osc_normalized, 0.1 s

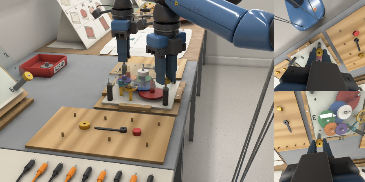R 513 -108 93, 0 0 -100, -2 100 0, 24. L 354 53 94, 0 1 -100, 69 73 0, 23. Base. Camera 231 913 440, 21 -89 -40, -97 -22 -1

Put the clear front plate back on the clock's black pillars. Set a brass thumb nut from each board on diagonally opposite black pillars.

[0.000, 0.000, 0.000, 0.000, 0.000, 0.000, 1.00, -0.005, 0.003, -0.007, 0.000, 0.000, 0.000, 1.00, 0.000, 0.000, 0.000]
